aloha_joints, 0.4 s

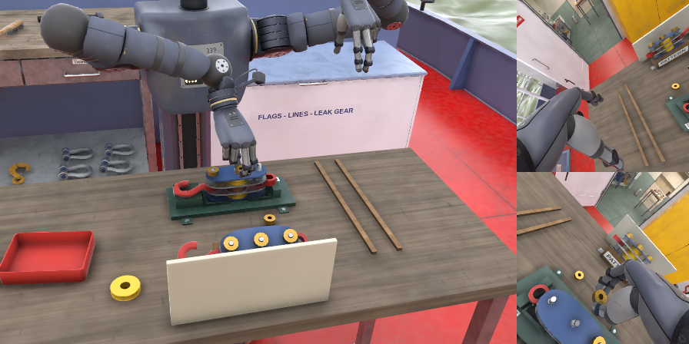R joints 119 21 -112 120 -111 68 -83, 467 -7 121, -1 0 -100, 99 14 0, 18, tips 15 30 124, 24 63 125, 6 63 126, -10 43 56, -22 42 51. L joints 123 68 -74 122 95 -101 55, 406 273 331, 0 0 -100, -100 0 0, 96, tips 15 12 123, 23 -106 124, 6 -106 125, -10 -40 66, -21 -39 60. Torso joints 639. Base. Camera 1387 -341 734, -78 32 -54, 35 93 4
[2.149, 1.189, -1.290, 2.136, 1.666, -1.769, 0.953, 1.00, 0.015, 0.012, 0.123, 0.023, -0.106, 0.124, 0.006, -0.106, 0.125, -0.010, -0.040, 0.066, -0.021, -0.039, 0.060, 2.071, 0.375, -1.948, 2.102, -1.930, 1.190, -1.442, 0.19, 0.015, 0.030, 0.124, 0.024, 0.063, 0.125, 0.006, 0.063, 0.126, -0.010, 0.043, 0.056, -0.022, 0.042, 0.051, 0.639, 0.000, 0.000, 0.000]

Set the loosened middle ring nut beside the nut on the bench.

[2.148, 1.189, -1.290, 2.135, 1.667, -1.768, 0.952, 1.00, 0.015, 0.012, 0.123, 0.023, -0.106, 0.124, 0.006, -0.106, 0.125, -0.010, -0.041, 0.066, -0.021, -0.039, 0.060, 1.970, 0.116, -1.984, 1.767, -1.750, 1.552, -0.883, 0.04, 0.016, 0.043, 0.120, 0.023, 0.056, 0.123, 0.006, 0.057, 0.123, -0.010, 0.043, 0.055, -0.021, 0.041, 0.052, 0.639, 0.000, 0.000, 0.000]
